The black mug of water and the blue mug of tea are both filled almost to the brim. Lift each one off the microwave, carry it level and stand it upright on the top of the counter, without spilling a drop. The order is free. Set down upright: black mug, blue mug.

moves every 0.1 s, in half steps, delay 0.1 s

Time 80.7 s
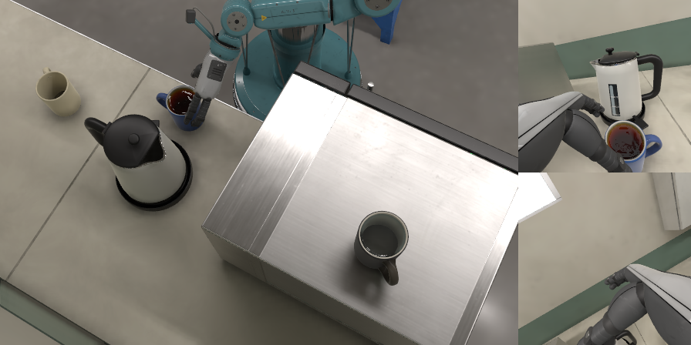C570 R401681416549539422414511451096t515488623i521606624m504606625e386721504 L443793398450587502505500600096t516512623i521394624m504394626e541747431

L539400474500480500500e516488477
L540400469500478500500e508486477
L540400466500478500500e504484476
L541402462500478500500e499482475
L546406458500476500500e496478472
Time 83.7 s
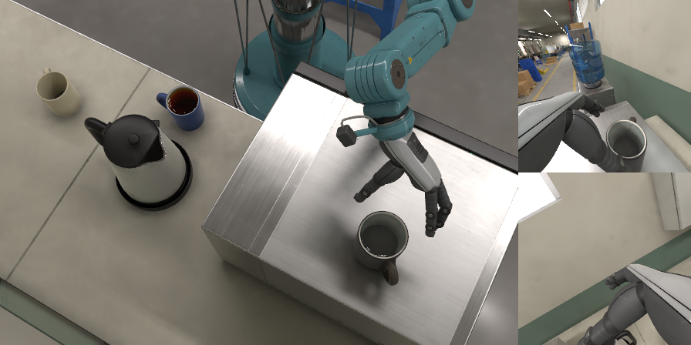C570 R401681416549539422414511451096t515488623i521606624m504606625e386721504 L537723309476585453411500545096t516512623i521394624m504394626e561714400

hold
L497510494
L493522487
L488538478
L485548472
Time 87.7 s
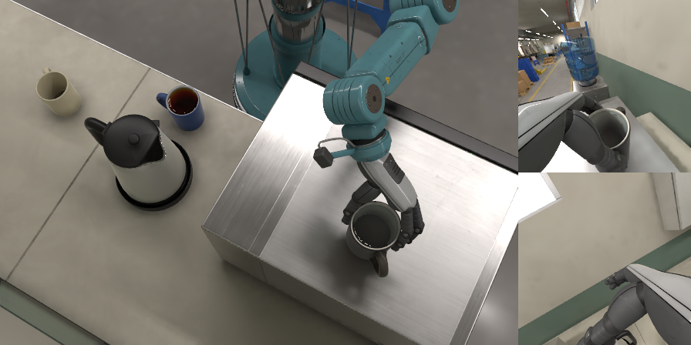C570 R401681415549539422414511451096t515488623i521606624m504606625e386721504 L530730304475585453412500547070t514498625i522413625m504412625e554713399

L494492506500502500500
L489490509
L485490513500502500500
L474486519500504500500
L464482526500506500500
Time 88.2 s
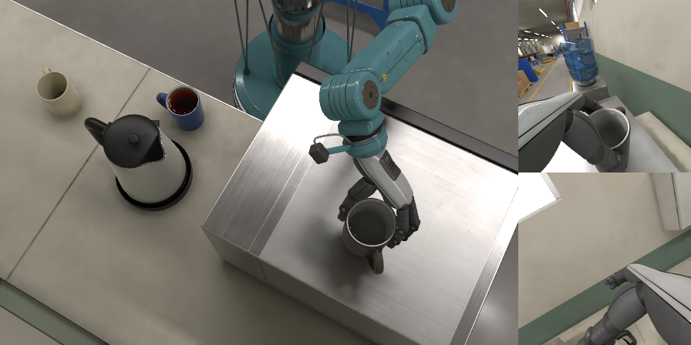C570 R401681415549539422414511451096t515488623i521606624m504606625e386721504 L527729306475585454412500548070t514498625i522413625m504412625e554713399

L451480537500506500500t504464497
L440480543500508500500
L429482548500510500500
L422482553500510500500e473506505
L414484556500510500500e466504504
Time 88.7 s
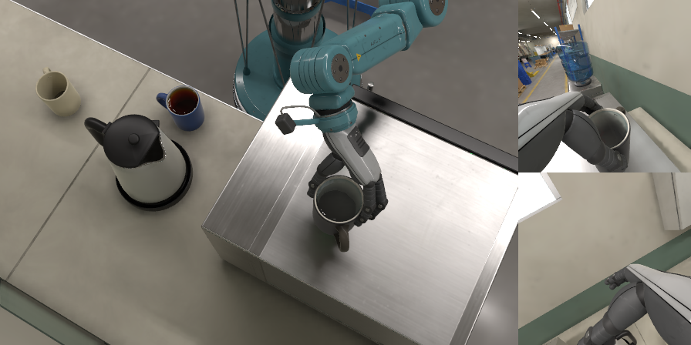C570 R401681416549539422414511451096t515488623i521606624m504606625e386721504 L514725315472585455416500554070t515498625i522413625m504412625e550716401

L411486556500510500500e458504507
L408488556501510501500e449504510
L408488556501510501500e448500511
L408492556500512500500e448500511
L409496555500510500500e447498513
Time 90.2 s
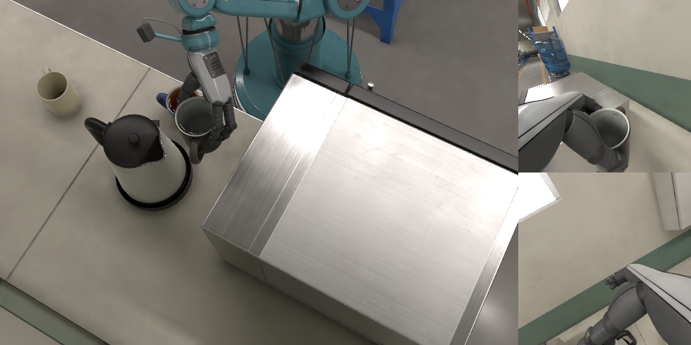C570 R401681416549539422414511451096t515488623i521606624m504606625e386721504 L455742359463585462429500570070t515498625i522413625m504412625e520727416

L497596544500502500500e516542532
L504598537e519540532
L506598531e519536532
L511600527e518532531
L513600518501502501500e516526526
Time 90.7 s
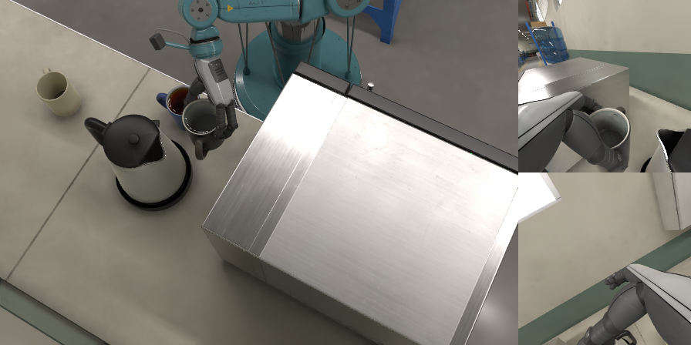C570 R401681416549539422414511451096t515488623i521606624m504606625e386721504 L454768370463585462429500571070t515498625i522413625m504412625e523738426

L513598512e512520522
L513590507500502500500e505516518
L510582507e498510517
L507568504e492506514
L504558504e488502510
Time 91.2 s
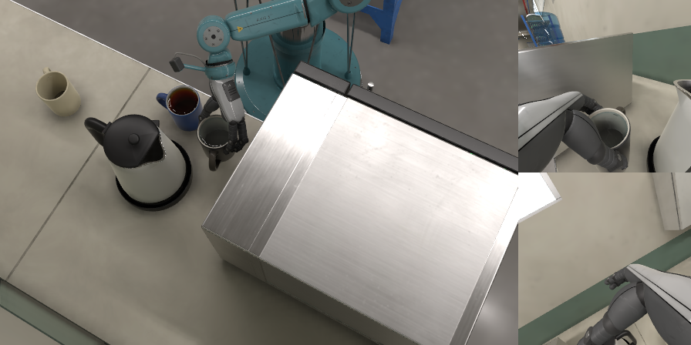C570 R401681416549539422414511451096t515488623i521606624m504606625e386721504 L457794372462585463430500572070t515498625i521413625m504412625e526743432

L503546503e487496502
L503536500e487492496
L500526500e489492495
L501518501e490494496
L500510500e493494496
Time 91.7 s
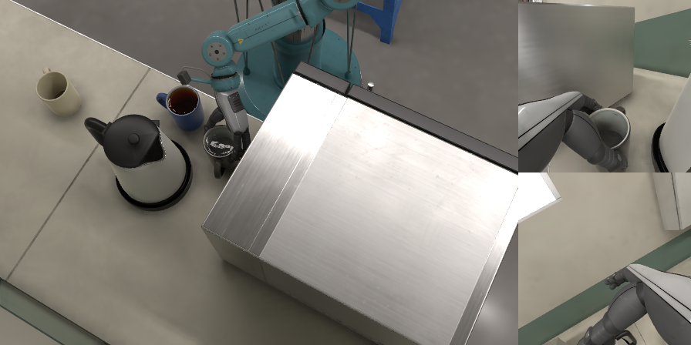C570 R401681416549539422414511451096t515488623i521606624m504606625e386721504 L458807373462585463430500572070t515498625i521413625m504412625e522742433

L501508501e494496494
L501506501e496498493
L503506500e497498494
Li498530495m502513498e497500497
L504506498
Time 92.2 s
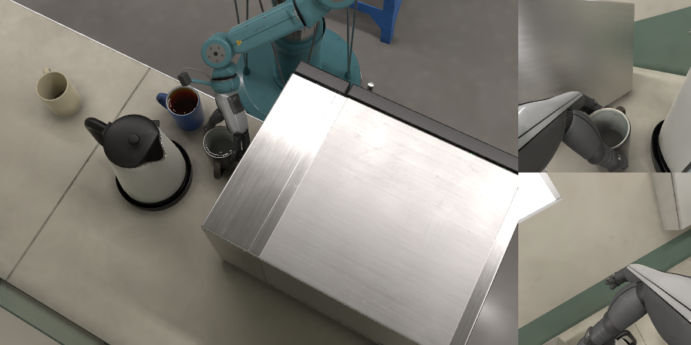C570 R401681416549539422414511451096t515488623i521606624m504606625e386721504 L457809373462585463430500572070t516498625i522414625m504412625e520740432

hold
hold
hold
hold
hold
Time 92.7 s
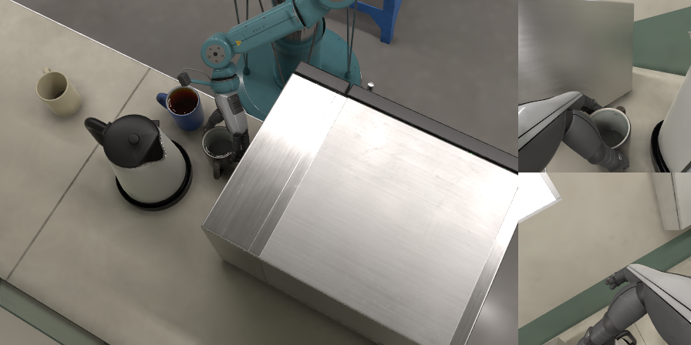C570 R401681416549539422414511451096t515488623i521606624m504606625e386721504 L457809373462585463431500572070t517498625i521414625m505412625e520740432

Lt500463497m500512499
hold
hold
hold
hold
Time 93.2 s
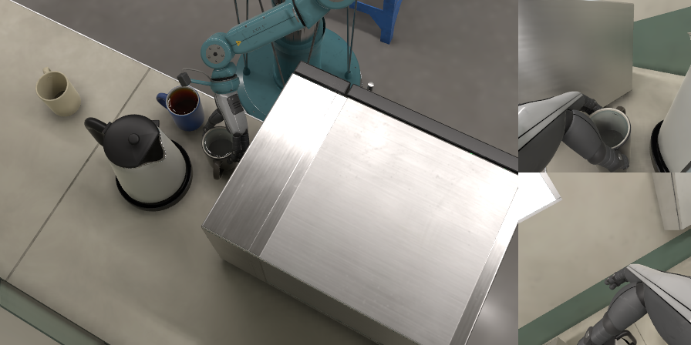C570 R401681416549539422414511451096t515488623i521606624m504606625e386721504 L457809373461584463431500572070t517498625i521414625m504412625e520740432

hold
hold
hold
L506510500t499467498i499526497m501511499
Lt499485501i499512500m501505500
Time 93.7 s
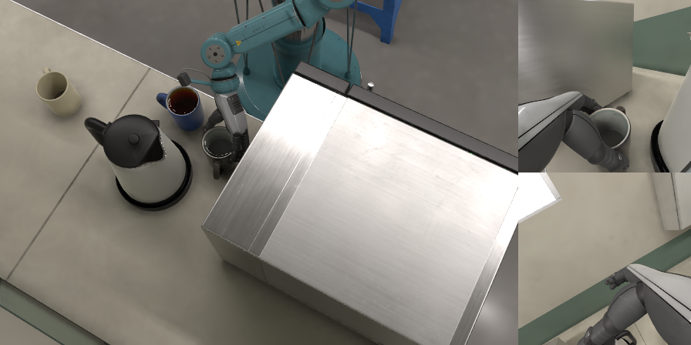C570 R401681416549539422414511451096t515488623i521606624m504606625e386721504 L457809373461584463431500572070t517498625i521414625m504412625e520740432

L507508498t500501500i500499500m500499500
L507508498e501498493
Lt500501500i500498500m500498500
Li500498500m500498500
Lt500502501i499496500m500496500
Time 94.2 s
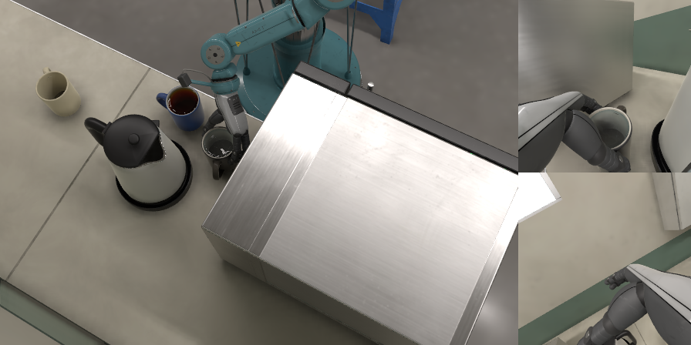C570 R401681416549539422414511451096t515488623i521606624m504606625e386721504 L457809373462585463431500572076t517502625i522412625m505411625e520740431

Lt499508499i499486500m500487500
Lt498509498i500484499m500484500
Lt498508497
Lt498505498
Lt499502499
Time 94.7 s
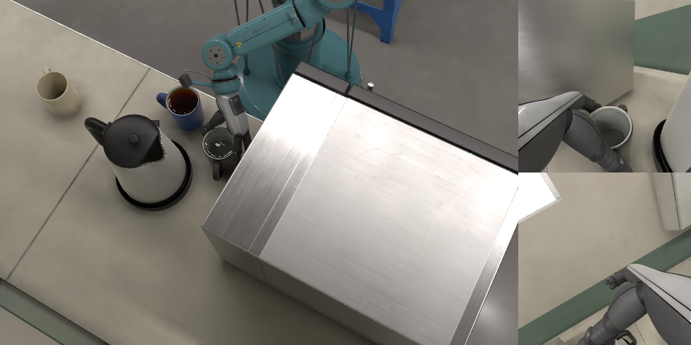C570 R401681416549539422414511451096t515488623i521606624m504606625e386721504 L458810373462585463430500572096t516513623i521395625m505395626e520740431

Lt500499501
Lt500498501
Lt500498501
hold
hold
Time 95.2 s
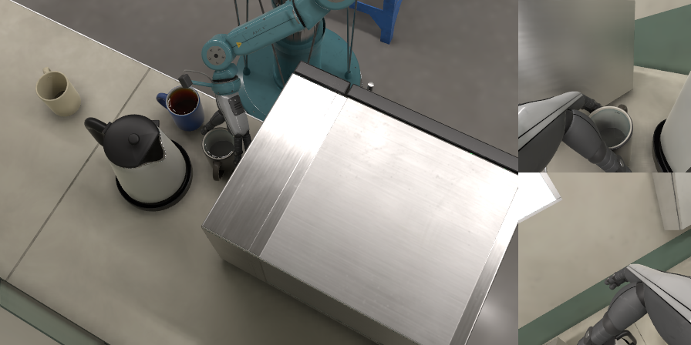C570 R401681416549539422414511451096t515488623i521606624m504606625e386721504 L458810373462585463430500572096t515513623i521394624m505393625e520740431

hold
L500498500
hold
L500498500
L503492503
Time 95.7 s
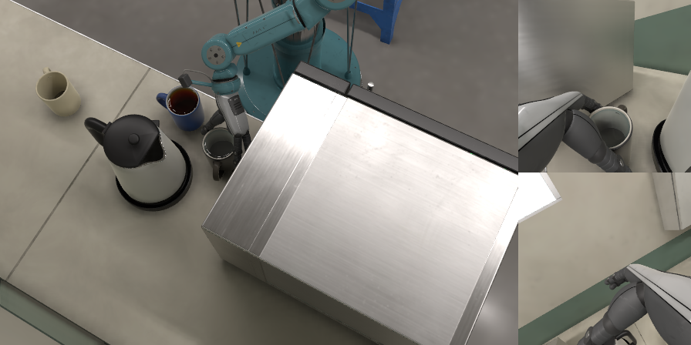C570 R401681416549539422414511451096t515488623i521606624m504606625e386721504 L458810373462585463430500572096t515512623i521394624m505393625e520740431

L507482507e524502487
L516462515e542506479
L522440521e555508477
L512428520e542504479
L495422511e515494481
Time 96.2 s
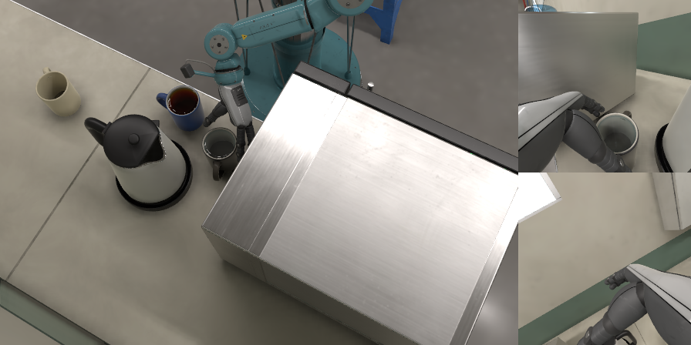C570 R401681416549539422414511451096t515488623i521606624m504606625e386721504 L461801376462585463430500572096t515512623i521394624m505393625e529741427

L483412503e498484479
L482402499e494478475
L493394499e499478472
L510394504e511480471
L523398508e518482473
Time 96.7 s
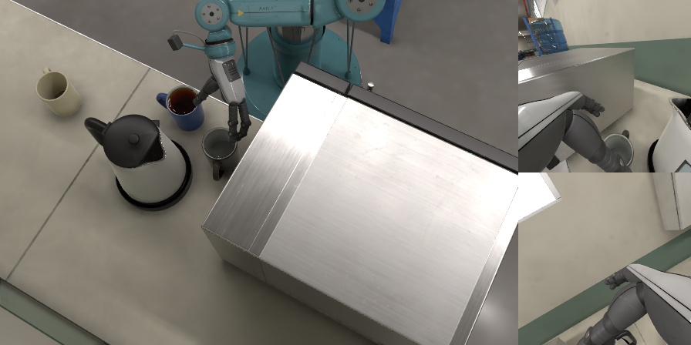C570 R401681416549539422414511451096t515488623i521606624m504606625e386721504 L458777377462585463430500572096t515512623i521394624m505393625e531737421

L527406509e516482474
L523426508
L517452505
L510476504e501502501
hold
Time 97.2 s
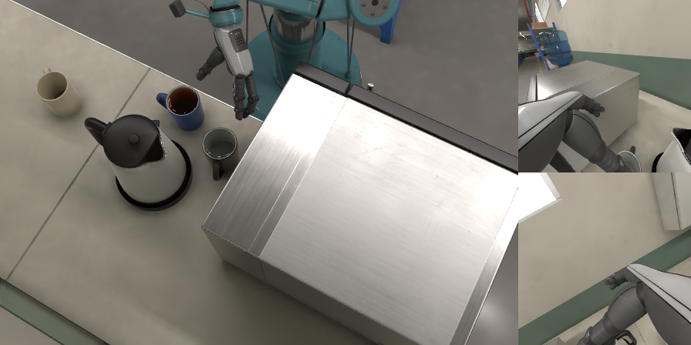C570 R401681416549539422414511451096t515488623i521606624m504606625e386721504 L464755379462585463430500572096t515512623i521394624m505393625e535733415

L500500500
hold
hold
L500500500
hold
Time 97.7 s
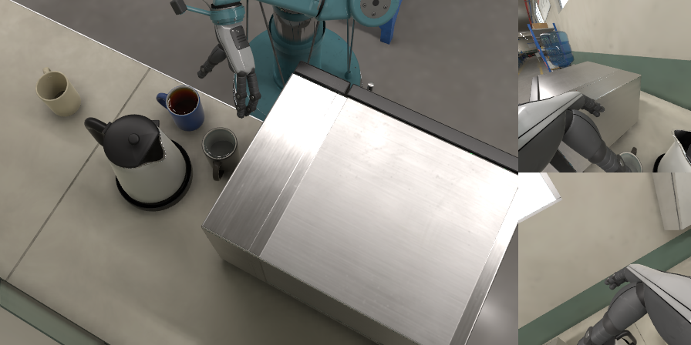C570 R401681416549539422414511451096t515488623i521606624m504606625e386721504 L465754379462585463430500572096t515512623i521394624m505393625e535734416

hold
hold
hold
hold
hold
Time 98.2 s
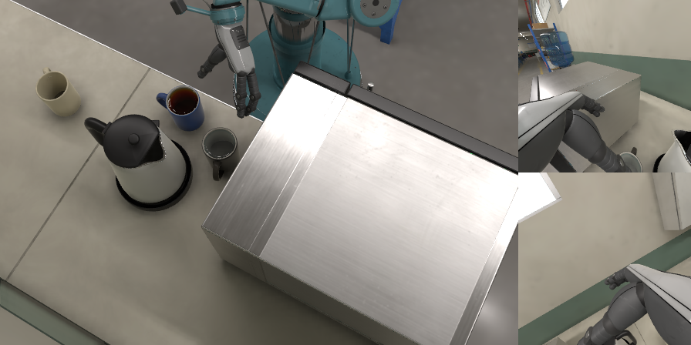C570 R401681416549539422414511451096t515488623i521606624m504606625e386721504 L465754380462585463430500572096t515512623i521394624m505393625e535734416

hold
hold
hold
hold
hold
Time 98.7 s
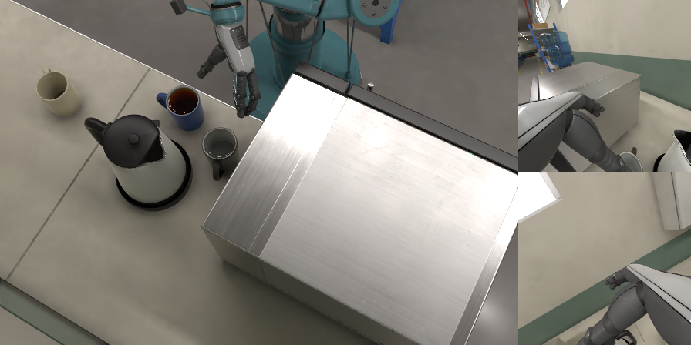C570 R401681416549539422414511451096t515488623i521606624m504606625e386721504 L465754380462585463430500572096t515512623i521394624m505393625e535734416

done
